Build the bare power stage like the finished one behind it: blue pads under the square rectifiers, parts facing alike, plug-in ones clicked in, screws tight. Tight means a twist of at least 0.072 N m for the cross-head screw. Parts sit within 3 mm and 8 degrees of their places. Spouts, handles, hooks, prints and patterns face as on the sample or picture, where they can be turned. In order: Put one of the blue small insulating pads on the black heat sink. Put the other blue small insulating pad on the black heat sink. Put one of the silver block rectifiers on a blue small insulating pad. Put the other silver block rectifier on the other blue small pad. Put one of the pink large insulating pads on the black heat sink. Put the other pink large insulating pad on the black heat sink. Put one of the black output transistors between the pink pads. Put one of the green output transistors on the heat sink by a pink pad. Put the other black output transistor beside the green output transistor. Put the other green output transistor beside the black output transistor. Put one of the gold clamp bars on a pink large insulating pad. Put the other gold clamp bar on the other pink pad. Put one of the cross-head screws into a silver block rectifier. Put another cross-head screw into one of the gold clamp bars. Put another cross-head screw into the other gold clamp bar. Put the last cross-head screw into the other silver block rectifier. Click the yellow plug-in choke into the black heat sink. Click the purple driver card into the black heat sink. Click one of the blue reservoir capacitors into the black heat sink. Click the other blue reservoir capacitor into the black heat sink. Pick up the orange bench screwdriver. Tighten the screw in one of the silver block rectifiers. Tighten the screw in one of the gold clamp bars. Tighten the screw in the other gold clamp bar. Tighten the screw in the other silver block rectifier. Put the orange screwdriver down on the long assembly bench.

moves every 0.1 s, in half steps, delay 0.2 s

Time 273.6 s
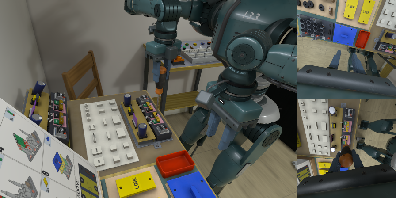C534 R514580400500600499584501554032e488533470 L544582332500600500465500594034e605535289

R500504500500610500500
R500504500500610500500
R500504500500608500500
R500504500500610500500e502484501
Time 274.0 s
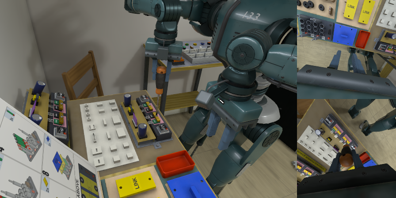C534 R514580400499600499597501475032e488532470 L544582332500600500465500594034e605535289

R500504500500608500500
R500504500500610500500
R499504502500610500500
R499504502500600500500
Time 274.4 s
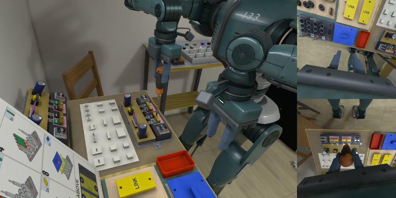C534 R514581400499600499548500412032e488529470 L544582332500600500465500594034e605535289

R500500500500558500500
R500496500500506500500
R500494500500452500500
R500496500500412500500
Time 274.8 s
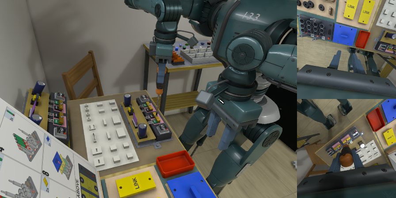C534 R514580400499600500495500400032e489527470 L544582332500600500465500594034e605535289

R500498500500396500500
R501500498500396500500
R501500498500394500500
R500500500500392500500
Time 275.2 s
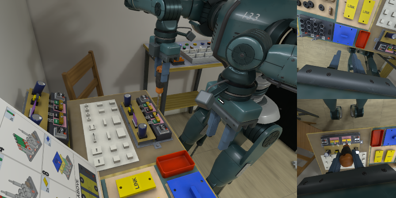C534 R514580400499600499556500417032e488529470 L544582332500600500465500594034e605535289

R500500500500392500500
R500500500500394500500e499502502
R500500500500394500500
R500498500500392500500
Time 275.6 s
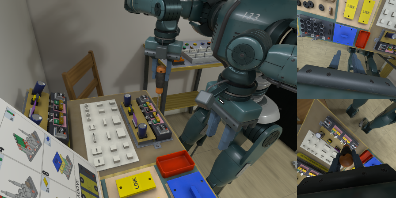C534 R514580400499600499599501484032e488531470 L544582332500600500465500594034e605535289

R502500501500394500500
R502500501500394500500
R500500500500394500500
R500500500500394500500
